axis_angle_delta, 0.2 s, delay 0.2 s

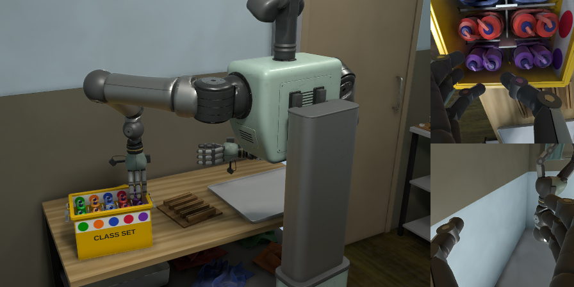R 526 -13 300, 57 82 0, -82 57 0, 102, tips 0 -61 145, 23 59 147, 0 59 147, -23 59 147. L 529 269 213, -3 1 -100, 92 -39 -3, 46, tips 0 7 143, 23 -54 147, 0 -57 146, -23 -30 147. Base. Camera -918 903 963, 78 -53 -35, -56 -83 -1

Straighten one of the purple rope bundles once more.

right position: 0.0 0.0 0.0; rotation: -0.05 1.00 -0.05 0.1; gripper: 10.2; thumb: 0.0 0.0 0.0; index: 0.0 0.0 0.0; middle: 0.0 0.0 0.0; ring: 0.0 0.1 0.0
left position: 0.0 0.0 0.0; rotation: 0.04 -0.04 -1.00 1.9; gripper: 4.7; thumb: 0.0 0.0 0.0; index: 0.0 0.4 0.0; middle: 0.0 0.0 0.0; ring: 0.0 -0.3 0.0
base: 0.0 0.0 0.0
